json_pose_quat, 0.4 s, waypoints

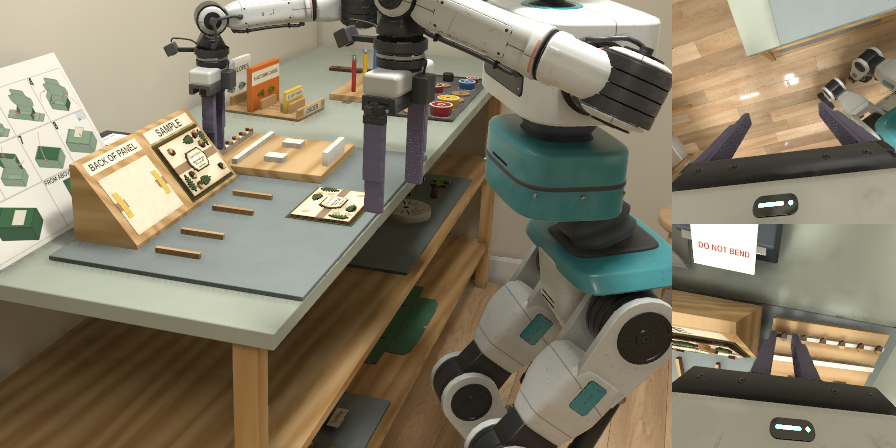R 618 -387 59, 0 0 -100, -43 -90 0, 27. L 400 345 206, 0 0 -100, -57 -82 0, 126. Base. Camera 671 1548 626, -15 -92 -36, -99 15 2
{"right": {"position": [0.618, -0.387, 0.059], "rotation": [0.001, 0.975, -0.222, -0.001], "gripper": 0.027}, "left": {"position": [0.400, 0.345, 0.206], "rotation": [0.002, -0.954, 0.301, 0.001], "gripper": 0.126}, "base": [0.000, 0.000, 0.000]}

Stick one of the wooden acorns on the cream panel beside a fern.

{"right": {"position": [0.618, -0.387, 0.055], "gripper": 0.008}}
